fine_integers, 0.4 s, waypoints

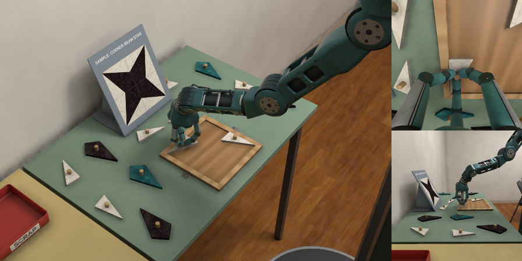R 558 -110 29, 0 0 -100, -64 77 0, 7, tips 0 -12 151, 11 6 151, -10 6 151. Base. Camera 134 1075 1290, 22 -68 -69, -95 -31 0
55833,-11036,2939,10733,-29503,-13,714,0,-1161,15083,1054,608,15098,-1024,591,15107,0,0,0

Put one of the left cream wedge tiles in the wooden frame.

55832,-11058,2840,10736,-29508,-6,1829,0,-1931,15122,1721,955,15150,-1704,995,15147,0,0,0
